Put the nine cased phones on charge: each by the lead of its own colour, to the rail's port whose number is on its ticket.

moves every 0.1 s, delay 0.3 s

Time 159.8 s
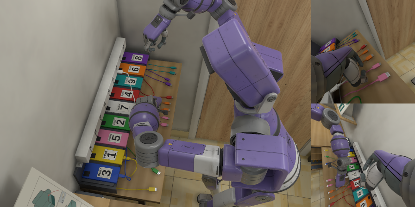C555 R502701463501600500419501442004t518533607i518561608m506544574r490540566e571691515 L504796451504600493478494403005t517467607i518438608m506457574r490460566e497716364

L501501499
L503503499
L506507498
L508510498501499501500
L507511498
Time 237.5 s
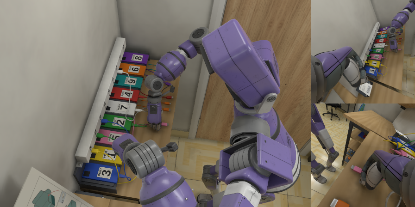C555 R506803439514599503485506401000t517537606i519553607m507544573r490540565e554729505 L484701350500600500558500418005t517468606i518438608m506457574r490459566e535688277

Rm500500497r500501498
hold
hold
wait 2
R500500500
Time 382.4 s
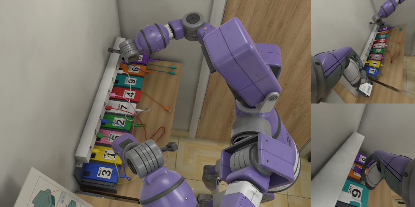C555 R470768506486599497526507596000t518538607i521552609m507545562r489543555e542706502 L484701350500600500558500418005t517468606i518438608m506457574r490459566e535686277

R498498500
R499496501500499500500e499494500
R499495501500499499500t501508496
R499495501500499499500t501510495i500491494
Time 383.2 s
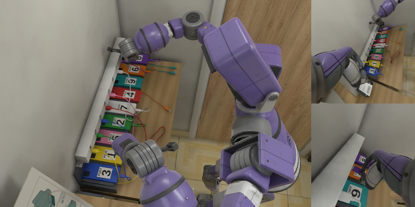C555 R469766506487599497524506597000t517538607i519552609m507545562r489543555e541704502 L484701350500600500558500418005t517468606i518438608m506457574r490459566e535686277

hold
Rt502508495
Rt501510494i498490493
Rt501512493i497489492
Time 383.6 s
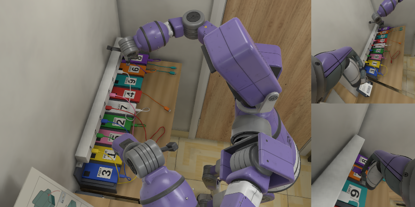C555 R470765506488599496523507597000t517538607i521552609m507545562r489543555e542703502 L484701350500600500558500418005t517468606i518438608m506457574r490459566e535686277

R497500498t502514492i498487490
R497500498500500499500t503509495i500491493
R495500499t503508495i501492494
R494500500t503509495i501490494
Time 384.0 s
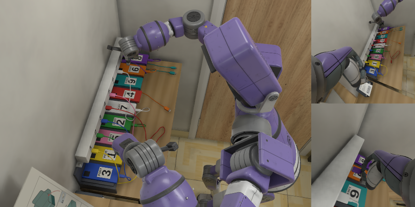C555 R470765506488599496523507597000t516538607i521552609m507545562r489543555e542703502 L484701350500600500558500418005t517468606i518438608m506457574r490459566e535686277

R493500500t504511494i502489493
R492500501t504512493i502488492
R491500501t505514492i503487491
R491500501t505515491i503486490
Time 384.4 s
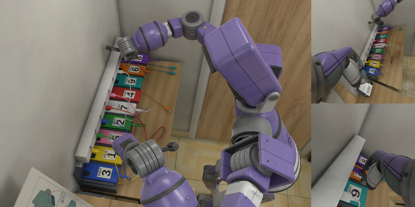C555 R469765506489599496524507597000t515538607i519552609m507545562r489543555e540704500 L484701350500600500558500418005t517468606i518438608m506457574r490459566e535686277

R489499500
R488499500
R486499501
R485499501
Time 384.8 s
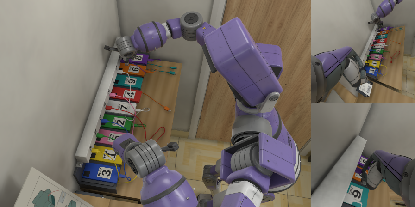C555 R467765506489599496524507597000t514538607i519552609m507545562r489543555e539704500 L484701350500600500558500418005t517468606i518438608m506457574r490459566e535686277

R497502501500500500500
hold
hold
hold
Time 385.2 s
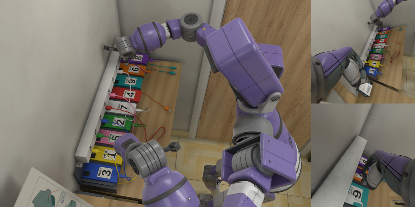C555 R467765506489599496524506597000t513539606i519552609m507545562r489543555e539704499 L485700349500600500558500418005t517468606i518438608m506457574r490459566e535686277

hold
hold
R498501500
R501501499
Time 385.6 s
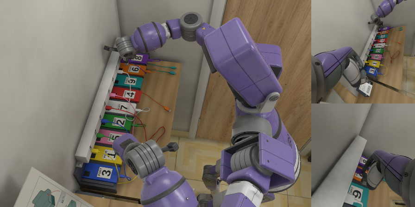C555 R467765506489599496524506597000t513539606i519552609m507545562r489543555e538704499 L484701349500600500558500418005t517468606i518438608m506457574r490459566e535686277

R502501499
hold
hold
Rt504511494i502489492
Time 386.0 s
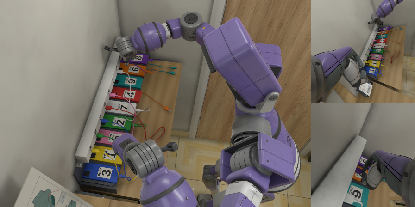C555 R468766506489599496524507597000t514538607i519552609m507545562r489543555e539704500 L483701350500600500558500418005t517468606i518438608m506457574r490459566e535686277

hold
Rt504508495i501493494m500499503r501499502
R500500500t503500498i500502498m499498507r501497506
Rt503495500i499508499m499499507r500499507
Rt502494501i499509500r500498508
Rt501495501i499508501m500500502
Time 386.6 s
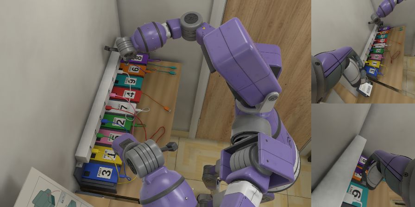C555 R468766506490599496524507597000t515538607i519552609m507545563r489543556e539704500 L484701350500600500558500418005t517468606i518438608m506457574r490459566e535686277

Ri499503500m500500502r500499504
Rm500500502
Rm500500502
Rm500500502
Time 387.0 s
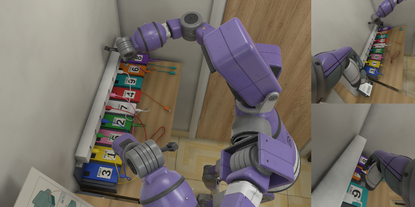C555 R468766506490599496524507597004t518533607i518561608m506544570r490540565e539704500 L484701350500600500558500418005t517468606i518438608m506457574r490459566e535686277

R500499500m500500502
R501497500m500500502
R503495500
R507493501
R512493501
R520498503500500499500
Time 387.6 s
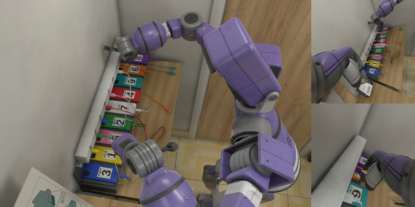C555 R468765506490599496524506597005t518532606i518562608m506543573r490540566e540704501 L483701350500600500558500418005t517468606i518438608m506457574r490459566e535686277

R529503505500500498500
R538509507
R543511508499501498500e534500519
R546509508e535498517
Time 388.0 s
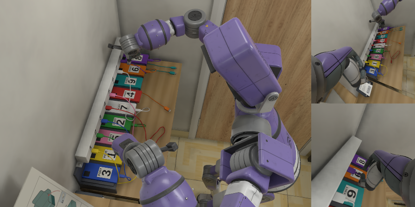C555 R473763506490599496524506597005t518532606i518562608m506543574r490540566e544703504 L483701350500600500558500418005t517468606i518438608m506457574r490459566e535686277

R547506508500500498500
R547505508500500497500
R547505509
R544508508499501498500
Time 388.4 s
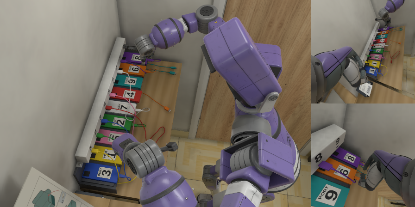C555 R491766510492600496525506597005t518532606i518562608m506543574r490540566e559703512 L484701350500600500558500418005t517468606i518438608m506457574r490459566e535686277

R542514508499501497500
R537523507
R534530506500500498500
R532535506
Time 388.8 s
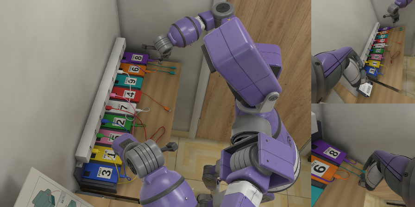C555 R512769513494600496526506597005t518532606i518562608m506543574r490540566e576704517 L484701350500600500558500418005t517468606i518438608m506457574r490459566e535686277

R529535505500500499500
R523532504
R516528503
R509522502
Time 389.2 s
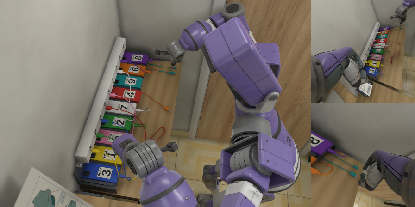C555 R527781516497600495526505596005t518532606i518562608m506543574r490540566e588706517 L484701350500600500558500418005t517468606i518438608m506457574r490459566e535686277

R504515500500500499500
R501509500
hold
hold
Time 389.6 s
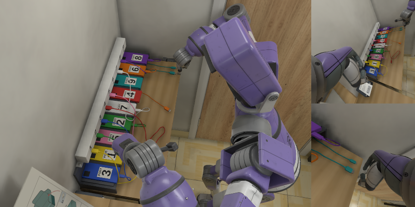C555 R535794517498600495526505596005t518532606i518562608m506543574r490540566e590707517 L484701350500600500558500418005t517468606i518438608m506457574r490459566e535686277

hold
hold
R498501500
R495501501
R491502502
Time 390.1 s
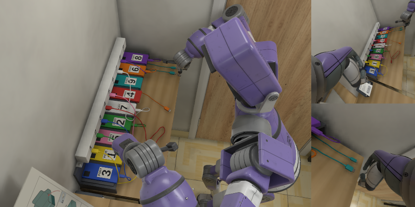C555 R535796517499600495526505596005t518532606i518562608m506543574r490540566e589708517 L484701350500600500558500418005t517468606i518438608m506457574r490459566e535686277

R487503503
R484504503
R483505503e484501499
R483505504e484500499
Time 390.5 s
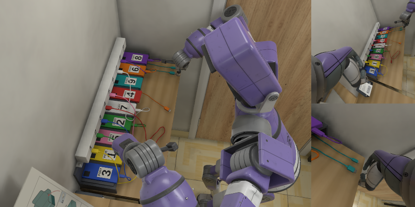C555 R532797518499600495526505596005t518532606i518562608m506543574r490540566e586709517 L484701350500600500558500418005t517468606i518438608m506457574r490459566e535686277

R483504504500500501500
R485504503
R486505503
R490508502
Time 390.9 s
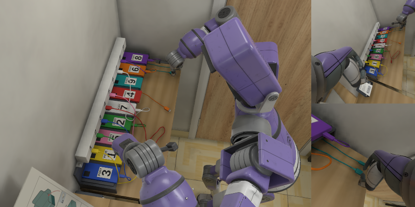C555 R525799519499600495526505596005t518532606i518562608m506543574r490540566e579710517 L483701350500600500558500418005t517468606i518438608m506457574r490459566e535687277

R495509501
R499507500
R500504500
R500502500
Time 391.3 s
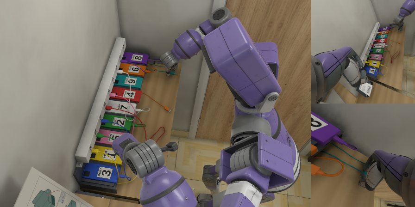C555 R520801520498600495526505596005t518532606i518562608m506543574r490540566e574712516 L483701350500600500558500418005t517468606i518438608m506457574r490459566e535687277

hold
hold
hold
R501501500i500499501
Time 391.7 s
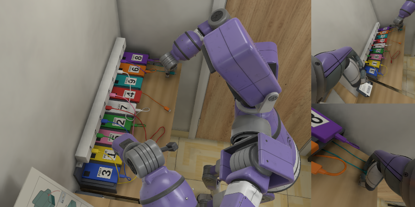C555 R520803520498600495526505596005t518532606i518561607m506543574r490540566e574712515 L484701350500600500558500418005t517468606i518438608m506457574r490459566e535687277

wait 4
R501502500
R501503500i500500501
hold
R500503499
Ri499502501
hold
hold
Rt499505500i500496501
hold
Rt500504500
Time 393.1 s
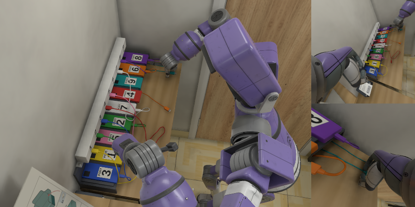C555 R520803520498600496526505596004t518533606i518560607m506543574r490540566e574712515 L484701350500600500558500418005t517468606i518438608m506457574r490459566e535687277

R500502499t500502500i500496501
Ri500496501
R500501499t500501500i500496501
Rt500502500i500498500
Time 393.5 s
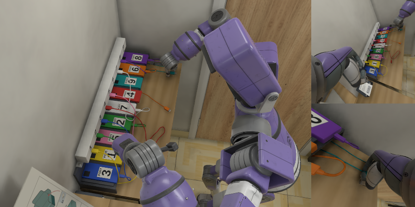C555 R520803521498600496526505596000t517537607i519557607m506543574r490540566e574712515 L484701350500600500558500418005t517468606i518438608m506457574r490459566e535687277

R500502499t500501499i500499499r500500499
Rt501504497i501496497m500500498r500500498
Rt501507496i501493497m500500497r500500497
Ri501493497m500500497r500500497
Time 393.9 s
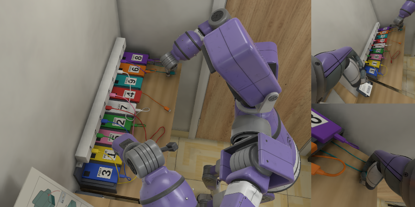C555 R520803521498600495526505596000t517538607i519554608m506543574r490540566e574712516 L484701350500600500558500418005t517468606i518438608m506457574r490459566e535687277

Rm500500497r500500497
Rt501504498i501496498m500500497r500500497
Rt501503499m500500497r500500497
Rt500503499m500500497r500501498
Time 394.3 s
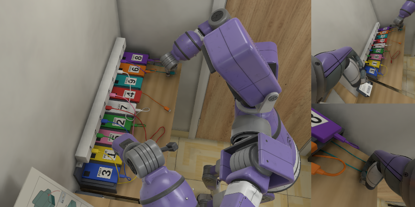C555 R520803521498600495526505596000t518539606i519554607m506544571r490540563e574712515 L484701350500600500558500418005t517468606i518438608m506457574r490459566e535687277

hold
hold
hold
R500501500
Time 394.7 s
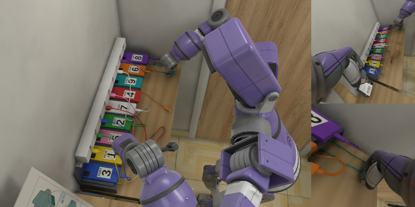C555 R520803520498600495526505596000t518539606i519554607m506544567r490541560e574712516 L484701350500600500558500418005t517468606i518438608m506457574r490459566e535687277

hold
R500499500
R500496499
R498492497i500496498m500500501
R496489494500498500500m500501500
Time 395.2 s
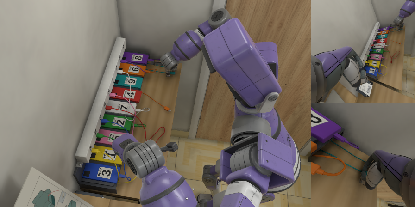C555 R520803521498600495526505596000t518539606i519554607m506544567r490541560e574712516 L484701350500600500558500418005t517468606i518438608m506457574r490459566e535687277

R492488489500496500500i500497499r500501499
R489488483500495500500
R490492477500494500500
R492497473499493500500
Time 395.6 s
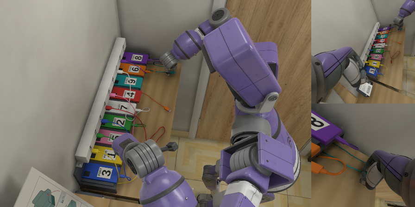C555 R519800519498600495525505597000t517539606i519554608m506544567r490541560e575711516 L484701350500600500558500418005t517468606i518438608m506457574r490459566e535687277

R498503473499493499500
R504508475500494500500
R507512480500495500500
R507513485500496500500
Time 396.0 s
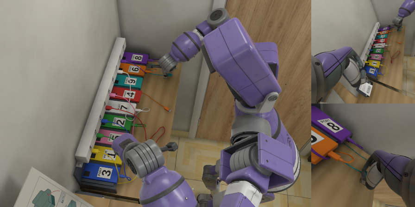C555 R515796510498600495516506599000t517539606i519554608m506544566r490542559e572711515 L483701350500600500558500418005t517468606i518438608m506457574r490459566e535687277

R505511491
R503508496
R501505499e496499499
R500503500
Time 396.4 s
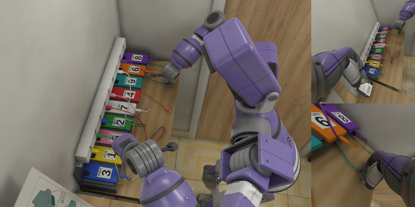C555 R517801500499600495508505600000t517539606i519554608m506544566r490542559e569715514 L484701350500600500558500418005t517468606i518438608m506457574r490459566e535687277

Ri501496498m500500499
Rt501504498i501495498m500500498r500500499
Rt501505497i501494497r500500498
Rt501506497m500500498r500501498
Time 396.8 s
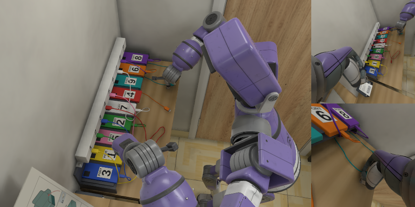C555 R518803500499600495508505600000t517539606i519554608m506544566r490542559e568714514 L484701350500600500558500418005t517468606i518438608m506457574r490459566e535687277

R500500500t501504498i501496498
Rm500500501r500500501
Rt500503499m500500502r500499502
Rm500500503
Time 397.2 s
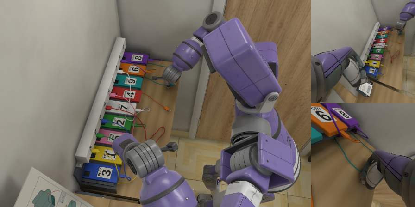C555 R518803500499600495508505600000t518539606i519554608m507544564r490543557e568714514 L484701350500600500558500418005t517468606i518438608m506457574r490459566e535687277

hold
Rt500502499i500498499m500499502r500499502
Rt500498500i499503500m500499505r500499504
Rt500495501i499507500m500500506r500499506
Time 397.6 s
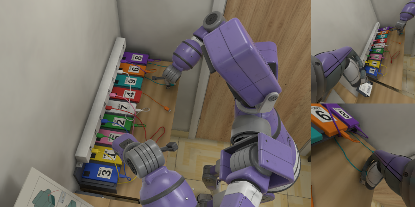C555 R518803500499600495508505600000t518539606i519554608m507544566r490542559e568714514 L484701350500600500558500418005t517468606i518438608m506457574r490459566e535687277

Rt500494501i499507500m500500506r500499505
Rt500495500i499506500m500500502r500499504
Rt500498500i499504500m500500502
hold
